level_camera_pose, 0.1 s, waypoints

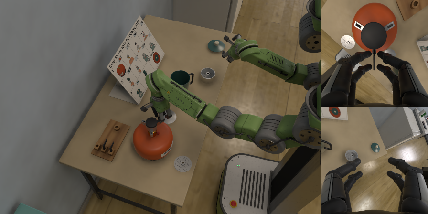R 321 1054 1059, -6 67 74, 61 -57 56, 63, tips 18 -39 147, 18 40 147, -18 39 146, -18 -39 146. L -27 1149 734, 4 100 2, -51 1 86, 13, tips 18 14 146, 18 -15 147, -18 -14 147, -18 15 147. Base. Camera 1382, -2 83 56, 100 3 0
R580764515494567574561443556063t500500500i500500500m500500500r500500500 L493787434504600502449501586013t500500500i500500500m500500500r500500500 B500500500

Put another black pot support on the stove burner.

R580764515493567574560444557062i500499499m500501500 L493781433503600502448500586013
